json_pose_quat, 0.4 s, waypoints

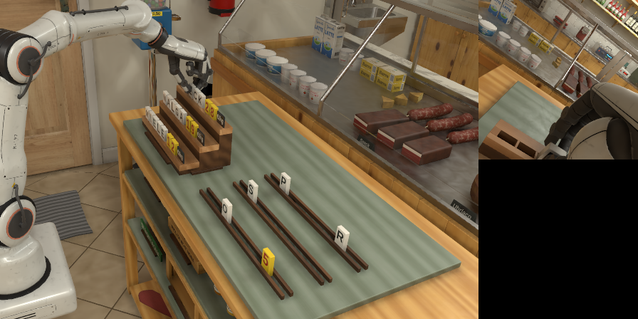R 655 325 178, 19 1 -98, 98 -3 19, 7, tips 21 51 176, 34 79 178, 8 80 177, -14 60 80, -31 60 73. Base. Camera 86 -1033 784, 42 75 -51, 89 -45 6
{"arm": {"position": [0.655, 0.325, 0.178], "rotation": [0.064, 0.714, 0.693, 0.074], "gripper": 0.007, "thumb": [0.021, 0.051, 0.176], "index": [0.034, 0.079, 0.178], "middle": [0.008, 0.080, 0.177], "ring": [-0.014, 0.060, 0.080], "little": [-0.031, 0.060, 0.073]}, "base": [0.000, 0.000, 0.000]}

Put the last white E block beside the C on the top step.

{"arm": {"position": [0.654, 0.325, 0.177], "rotation": [0.064, 0.714, 0.694, 0.074], "gripper": 0.012, "thumb": [0.021, 0.049, 0.177], "index": [0.034, 0.082, 0.178], "middle": [0.009, 0.083, 0.177], "ring": [-0.014, 0.061, 0.079]}}
